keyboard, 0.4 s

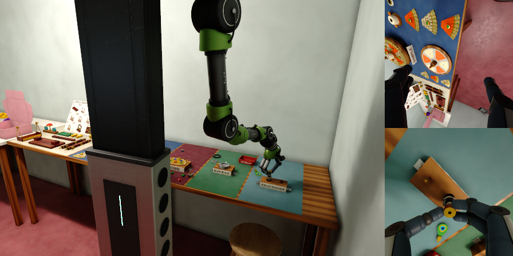R 404 569 1090, 0 100 -1, -90 -1 -44, 11, tips 0 -16 130, 12 13 131, -12 13 131. L -452 393 1230, -19 88 44, -41 33 -85, 126, tips 0 75 145, 12 -74 147, -12 -74 147. Base. Camera 1441, 0 29 96, 100 0 0

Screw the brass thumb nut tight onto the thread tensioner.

R> e34 x11 thumb 0 12 -6 index 0 -4 -4 middle 0 -4 -4
